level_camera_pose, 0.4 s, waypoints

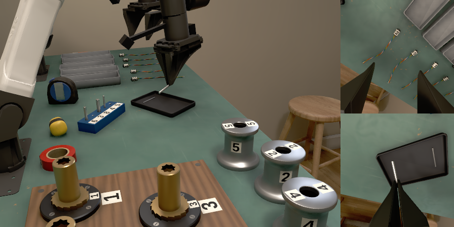R -10 254 773, 12 99 2, -67 7 74, 4. L -100 195 1038, 2 100 0, -70 1 72, 75. Camera 329, -1 40 92, 100 3 0
R498564443512599502433507574004 L475549510502600500430501572075

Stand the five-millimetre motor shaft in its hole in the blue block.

R484561442541590510455510589000
